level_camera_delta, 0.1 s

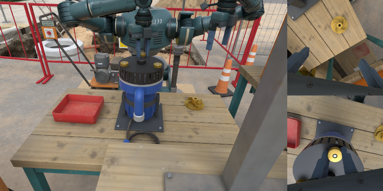R 2 264 748, 0 100 -1, 92 1 40, 27. L 302 209 732, -1 100 0, 75 1 66, 110. Base. Camera 1260, 1 53 85, 100 -3 0

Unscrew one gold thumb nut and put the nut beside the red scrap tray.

R501501501501523500511 L500500500 B500500500
